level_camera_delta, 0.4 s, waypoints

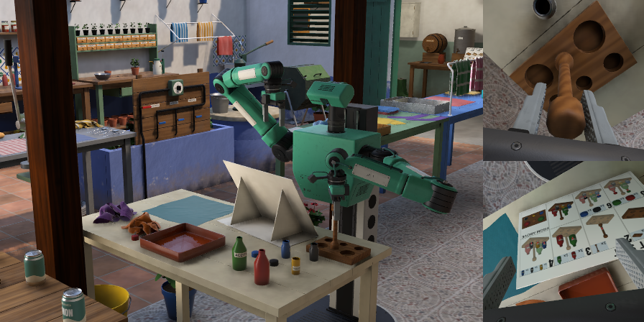R 129 446 2515, 3 100 3, 50 1 -87, 110. L 339 729 2152, 1 100 1, 3 -1 100, 38. Base. Camera 887, 0 24 97, 100 1 0

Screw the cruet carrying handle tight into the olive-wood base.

R499500500500499500500 L499500500499466500508 B500500500
